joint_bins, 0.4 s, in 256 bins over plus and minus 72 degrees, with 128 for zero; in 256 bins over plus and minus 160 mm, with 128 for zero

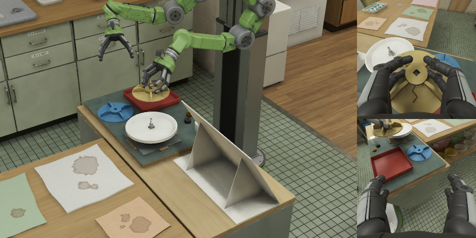R joints 21 -24 63 67 93 -116 58, 516 -147 155, 36 73 -59, 88 -47 -5, 126, tips 18 -74 147, 18 74 147, -18 74 147, -18 -74 147. L joints -7 -47 68 87 -4 -65 133, 553 217 176, 80 21 -56, 25 -97 0, 21, tips 18 21 145, 18 -15 143, -18 -31 147, -18 32 147. Torso joints 731. Base. Camera 1585 1969 1353, -47 -69 -55, -83 56 0

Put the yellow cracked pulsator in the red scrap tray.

128 128 128 128 128 128 128 255 128 128 128 128 128 128 128 128 128 128 128 128 117 112 119 140 146 150 94 41 128 128 128 128 128 128 128 128 128 128 128 128 128 128 128 128
